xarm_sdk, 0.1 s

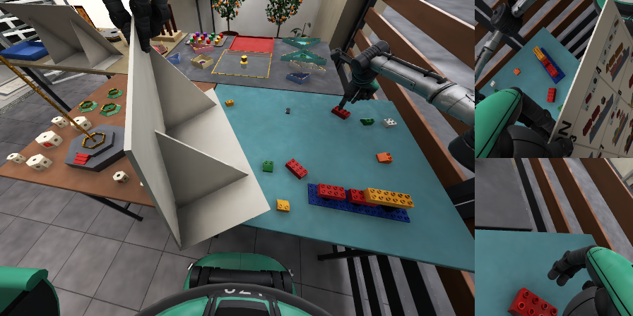R 720 -397 835, 0 -1 -100, 63 -78 1, 59, tips 15 9 124, 23 84 125, 7 83 125, -10 40 66, -21 39 59. L 406 143 1150, 4 17 -99, 24 96 17, 0, tips 25 -41 124, 23 -54 127, 5 -43 120, -10 -43 56, -22 -42 51. Base. Head 3 44. Camera 162 4 1226, 57 4 -82, 5 -100 -1
right.set_servo_cartesian([719.6, -396.5, 834.9, 179.5, 0.0, 38.7])
right.set_gripper_position(524)
right.move_thumb(14.8, 9.3, 124.2)
right.move_index(23.5, 83.5, 125.4)
right.move_middle(6.9, 83.5, 125.4)
right.move_ring(-10.2, 40.5, 66.0)
right.move_little(-21.2, 39.4, 59.3)
left.set_servo_cartesian([406.2, 143.0, 1150.0, 170.1, 0.0, 165.9])
left.set_gripper_position(0)
left.move_thumb(24.9, -40.9, 124.0)
left.move_index(23.5, -53.6, 126.6)
left.move_middle(5.5, -42.7, 119.9)
left.move_ring(-10.5, -43.4, 55.7)
left.move_little(-22.0, -41.5, 51.2)
base.move(0.0, 0.0, 0.0)
head.move(3.0, 44.0)

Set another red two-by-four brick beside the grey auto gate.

right.set_servo_cartesian([718.8, -395.5, 819.4, 179.9, -0.2, 38.2])
right.set_gripper_position(429)
right.move_thumb(14.8, 15.3, 124.2)
right.move_index(23.5, 78.5, 125.4)
right.move_middle(5.9, 78.5, 125.4)
right.move_ring(-10.3, 40.5, 66.2)
right.move_little(-21.6, 39.4, 58.6)
left.set_servo_cartesian([405.8, 142.7, 1151.0, 170.0, 0.0, 165.9])
left.move_thumb(8.0, -67.0, 110.7)
left.move_index(20.8, -40.2, 121.5)
left.move_middle(4.1, -33.8, 113.2)
left.move_ring(-10.3, -42.9, 55.8)
left.move_little(-21.2, -40.6, 52.0)
base.move(0.0, 0.1, 0.0)
